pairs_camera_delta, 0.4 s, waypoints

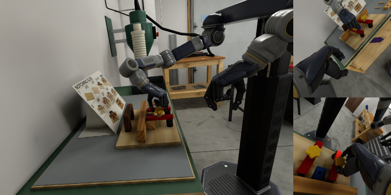R 59 56 713, 11 94 33, 98 -4 -21, 25, tips 15 19 124, 15 74 125, 7 43 74, -10 41 66, -21 39 60. L 236 24 461, 10 94 33, 94 2 -35, 38, tips 15 -20 124, 24 -73 125, 7 -73 125, -10 -40 66, -21 -39 60. Base. Camera 417, -11 -94 -33

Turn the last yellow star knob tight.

R: position x=-1 y=+0 z=+0 rotation rx=+2.7 ry=+22.0 rz=+8.1 grip=-18 thumb thumb_x=+0 thumb_y=+4 thumb_z=+0 index index_x=+0 index_y=-7 index_z=-1 middle middle_x=+0 middle_y=+0 middle_z=+0 ring ring_x=+0 ring_y=+0 ring_z=-1 little little_x=+0 little_y=+0 little_z=+0 | L: position x=+0 y=+0 z=+0 grip=+1 thumb thumb_x=+0 thumb_y=+0 thumb_z=+0 index index_x=+0 index_y=+0 index_z=+0 ring ring_x=+0 ring_y=+0 ring_z=+0 little little_x=+1 little_y=+0 little_z=-1 | base forward=+0 left=+0 turn_left=+0.0
